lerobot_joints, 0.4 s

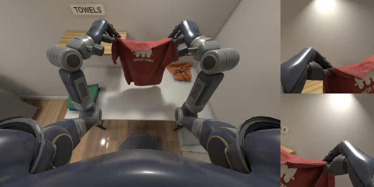R joints 8 36 -4 126 21 -78 10, 531 -143 453, 67 34 -66, 70 0 71, 0, tips 15 38 125, 21 50 125, 7 48 126, -13 47 122, -28 49 109. L joints 14 37 -11 122 31 -73 13, 532 105 455, 60 -48 -64, -70 7 -71, 0, tips 14 -41 125, 22 -51 126, 5 -51 126, -13 -47 121, -28 -49 109. Torso joints 630. Base. Head 0 60. Camera 100 0 694, 50 0 -87, 0 -100 0
{"right_j1.pos": 8.1, "right_j2.pos": 36.0, "right_j3.pos": -4.4, "right_j4.pos": 126.0, "right_j5.pos": 21.0, "right_j6.pos": -77.8, "right_j7.pos": 9.9, "right_grip.pos": 0, "right_thumb_x.pos": 15.3, "right_thumb_y.pos": 38.0, "right_thumb_z.pos": 124.8, "right_index_x.pos": 21.0, "right_index_y.pos": 49.8, "right_index_z.pos": 125.5, "right_middle_x.pos": 7.1, "right_middle_y.pos": 48.0, "right_middle_z.pos": 126.0, "right_ring_x.pos": -13.0, "right_ring_y.pos": 47.4, "right_ring_z.pos": 121.9, "right_little_x.pos": -27.8, "right_little_y.pos": 49.4, "right_little_z.pos": 109.5, "left_j1.pos": 13.5, "left_j2.pos": 36.8, "left_j3.pos": -11.5, "left_j4.pos": 122.5, "left_j5.pos": 31.3, "left_j6.pos": -73.0, "left_j7.pos": 12.6, "left_grip.pos": 0, "left_thumb_x.pos": 13.9, "left_thumb_y.pos": -40.9, "left_thumb_z.pos": 125.0, "left_index_x.pos": 22.5, "left_index_y.pos": -50.6, "left_index_z.pos": 125.8, "left_middle_x.pos": 4.7, "left_middle_y.pos": -50.8, "left_middle_z.pos": 125.6, "left_ring_x.pos": -12.6, "left_ring_y.pos": -46.8, "left_ring_z.pos": 121.2, "left_little_x.pos": -27.7, "left_little_y.pos": -48.8, "left_little_z.pos": 109.2, "t1.pos": 630.2, "forward.pos": 0.0, "left.pos": 0.0, "turn_left.pos": 0.0, "pan.pos": -0.1, "tilt.pos": 59.9}

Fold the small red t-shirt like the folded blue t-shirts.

{"right_j1.pos": 8.2, "right_j2.pos": 35.9, "right_j3.pos": -4.4, "right_j4.pos": 126.0, "right_j5.pos": 21.1, "right_j6.pos": -77.7, "right_j7.pos": 9.9, "right_grip.pos": 0, "right_thumb_x.pos": 18.4, "right_thumb_y.pos": 68.5, "right_thumb_z.pos": 110.6, "right_index_x.pos": 19.2, "right_index_y.pos": 32.1, "right_index_z.pos": 117.6, "right_middle_x.pos": 5.0, "right_middle_y.pos": 39.0, "right_middle_z.pos": 121.0, "right_ring_x.pos": -13.0, "right_ring_y.pos": 47.7, "right_ring_z.pos": 121.9, "right_little_x.pos": -27.7, "right_little_y.pos": 50.2, "right_little_z.pos": 109.4, "left_j1.pos": 11.6, "left_j2.pos": 36.6, "left_j3.pos": -9.4, "left_j4.pos": 122.5, "left_j5.pos": 30.8, "left_j6.pos": -73.6, "left_j7.pos": 11.6, "left_grip.pos": 0, "left_thumb_x.pos": 19.0, "left_thumb_y.pos": -71.7, "left_thumb_z.pos": 109.8, "left_index_x.pos": 19.0, "left_index_y.pos": -32.8, "left_index_z.pos": 117.1, "left_middle_x.pos": 5.1, "left_middle_y.pos": -42.5, "left_middle_z.pos": 121.5, "left_ring_x.pos": -12.6, "left_ring_y.pos": -47.1, "left_ring_z.pos": 121.2, "left_little_x.pos": -27.6, "left_little_y.pos": -49.6, "left_little_z.pos": 109.1, "t1.pos": 630.4, "forward.pos": 0.0, "left.pos": -0.2, "turn_left.pos": 0.0, "pan.pos": -0.2, "tilt.pos": 59.8}
